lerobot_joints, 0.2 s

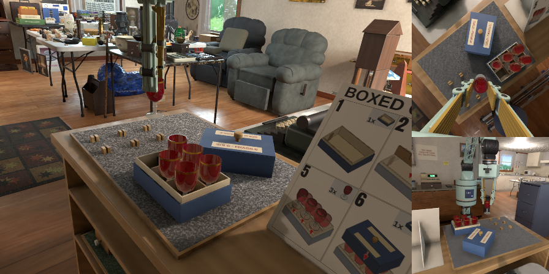R joints 10 46 92 1 42 36, 866 -140 1015, 1 1 -100, -72 -69 -1, 41. Torso joints 219. Base. Camera 514 -716 1169, 62 68 -40, 76 -65 7
{"j1.pos": 9.8, "j2.pos": 45.5, "j3.pos": 92.2, "j4.pos": 1.0, "j5.pos": 41.8, "j6.pos": 35.8, "grip.pos": 24, "t1.pos": 219.4, "forward.pos": 0.0, "left.pos": 0.0, "turn_left.pos": 0.0}

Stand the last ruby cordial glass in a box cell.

{"j1.pos": 13.1, "j2.pos": 44.5, "j3.pos": 94.8, "j4.pos": 0.1, "j5.pos": 40.9, "j6.pos": 33.2, "grip.pos": 22, "t1.pos": 219.5, "forward.pos": 0.1, "left.pos": -0.1, "turn_left.pos": 0.0}
